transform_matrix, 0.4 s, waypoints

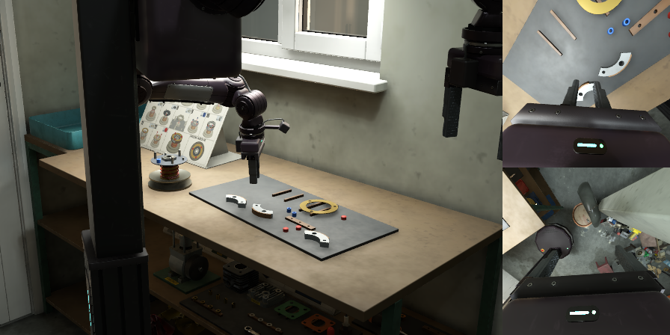R 344 -495 1227, 0 0 -100, 0 -100 0, 110. L 320 367 893, 8 7 -99, -48 -87 -10, 28. Base. Camera -236 -1201 1466, 31 90 -31, 94 -33 0
right matrix: 1.000 0.000 -0.002 0.344 0.000 -1.000 0.001 -0.495 -0.002 -0.001 -1.000 1.227; gripper: 0.110
left matrix: 0.873 -0.482 0.078 0.320 -0.487 -0.871 0.071 0.367 0.033 -0.100 -0.994 0.893; gripper: 0.028
base: 0.000 0.000 0.000

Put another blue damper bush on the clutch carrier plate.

right matrix: 1.000 0.000 -0.001 0.344 0.000 -1.000 0.000 -0.495 -0.001 0.000 -1.000 1.226
left matrix: 0.596 -0.803 0.002 0.391 -0.803 -0.596 0.006 0.289 -0.003 -0.006 -1.000 0.859
